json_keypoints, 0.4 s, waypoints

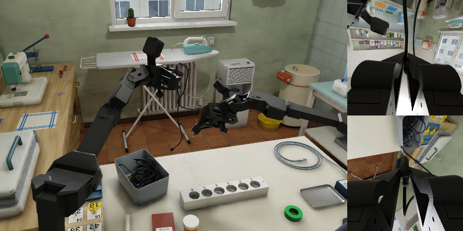R 462 -13 287, 53 54 -65, -27 84 48, 13. L 489 54 472, 44 -89 -14, 89 45 -3, 0. Camera -299 346 789, 83 -28 -48, -32 -95 1
{"right": {"points": [398.2, -77.6, 364.8, 466.8, -26.4, 279.0, 457.9, 1.3, 294.9]}, "left": {"points": [436.2, 160.5, 489.3, 497.8, 58.5, 472.1, 479.9, 49.6, 472.6]}}

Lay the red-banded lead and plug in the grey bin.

{"right": {"points": [417.9, -24.9, 337.1, 482.6, 8.3, 236.2, 468.6, 64.1, 266.7]}, "left": {"points": [434.0, 159.5, 529.5, 499.3, 59.6, 513.2, 481.8, 50.1, 513.5]}}
